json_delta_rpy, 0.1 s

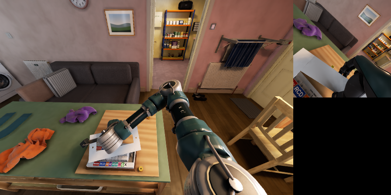R 492 -118 969, 21 -9 -97, 88 -41 23, 39, tips 14 6 124, 22 60 125, 5 59 123, -10 40 66, -22 39 59. Base. Camera 121 -58 1491, 61 -49 -63, -63 -78 0

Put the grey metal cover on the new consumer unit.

{"arm": {"position": {"x": -3.8, "y": 8.9, "z": -4.0}, "rotation": {"roll": -0.7, "pitch": -1.4, "yaw": -4.1}, "grip": 0.25}}
